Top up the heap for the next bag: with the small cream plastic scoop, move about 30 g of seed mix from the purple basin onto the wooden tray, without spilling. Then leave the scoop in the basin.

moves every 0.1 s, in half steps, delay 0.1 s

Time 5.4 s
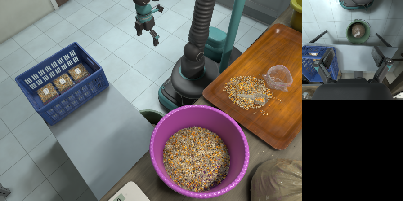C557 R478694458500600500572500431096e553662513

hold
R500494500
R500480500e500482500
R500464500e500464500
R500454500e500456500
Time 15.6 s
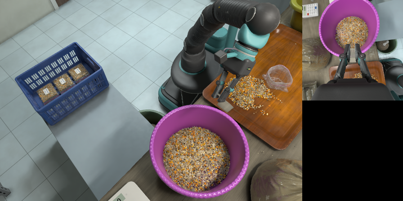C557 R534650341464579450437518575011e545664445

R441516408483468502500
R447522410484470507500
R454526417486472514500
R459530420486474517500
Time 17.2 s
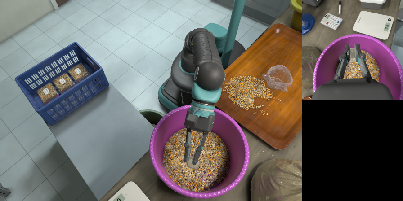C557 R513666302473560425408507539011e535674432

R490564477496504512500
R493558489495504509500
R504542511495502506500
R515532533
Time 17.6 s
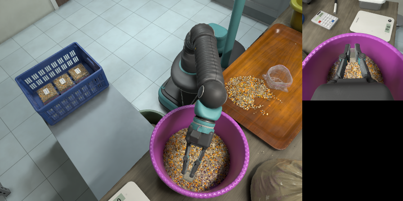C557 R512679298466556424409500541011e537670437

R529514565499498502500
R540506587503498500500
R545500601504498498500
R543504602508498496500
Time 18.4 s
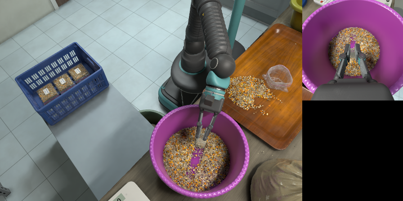C557 R527682333469559425408501539011e541650474

R512502517515500497500
R500500500521504494500
R493504487529506490500
R490504481531506487500
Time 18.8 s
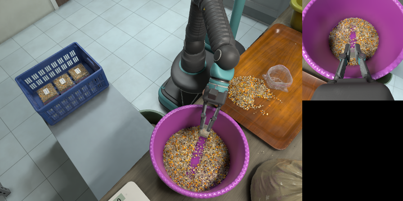C557 R529682336470569434408499540011e541652469

R488508477534504484500
R486508479534502481500
R485506480532502480500
R483500486526506477500
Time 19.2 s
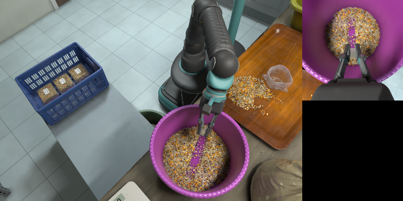C557 R527683332479586454409500542011e539661449

R478486495516512477500
R472470503506522477500
R467452512497534475500
R461442520491544472500
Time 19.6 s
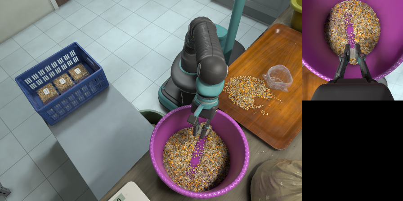C557 R521679331490593464416511553011e534670436

R460430530486552470500
R461432535485556467500
R466438539488556467500
R470450537491552470500
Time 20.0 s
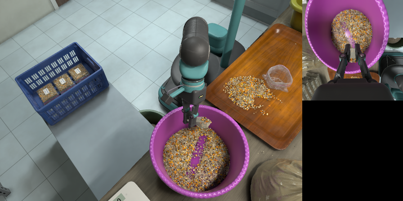C557 R513665338496591458447534578011e528668440

R480466530495542475500
R487478523498530480500
R496490512500516487500
R497498503501506496500
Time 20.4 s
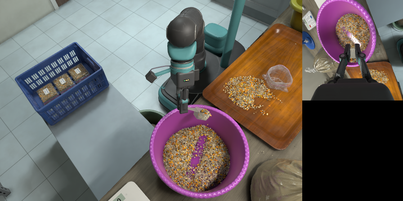C557 R509658343500590455478543587011e526666443

hold
hold
hold
hold
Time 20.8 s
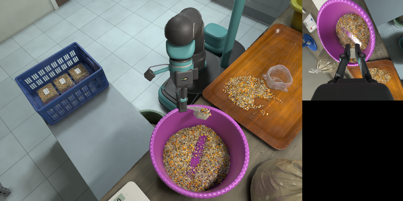C557 R509658343500590456479543588011e526667442

hold
hold
hold
hold
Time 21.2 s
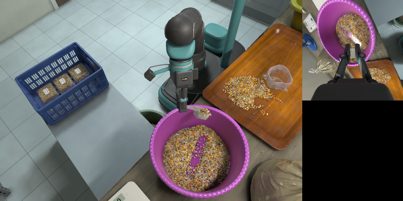C557 R509658343500590456479543588011e526667442

R516498513503498500500
R534498525507496501500
R552498537512494502500
R561502542516490503500
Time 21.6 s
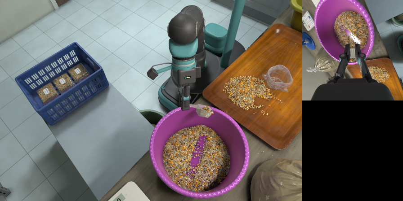C557 R514658347500591459477540589011e529663447

R571510550519490505500
R576522552523490503500
R580536554527490504500
R581548553530492504500
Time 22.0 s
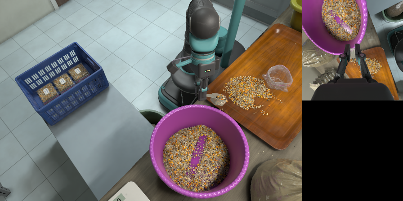C557 R530661357500596473469526592011e537658454

R581556556531494507500
R577560555529496508500
R569556551523500513500
R563546546516504518500
